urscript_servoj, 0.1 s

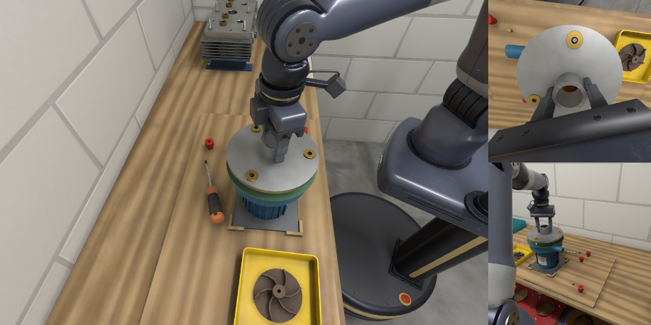R joints -49 34 67 0 78 0, 393 382 228, 1 0 -100, -76 65 0, 49. Torso joints 518. Base. Camera 262 693 596, 33 -52 -78, -85 -53 0
servoj([-0.8539, 0.6021, 1.1765, -0.0023, 1.3563, -0.0038])
rq_move(141)
set_torso([0.518])
set_base([0.000, 0.000, 0.0000])

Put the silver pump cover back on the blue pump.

servoj([-0.8548, 0.6041, 1.1828, -0.0023, 1.3473, -0.0028])
rq_move(164)
set_base([0.000, 0.000, 0.0001])
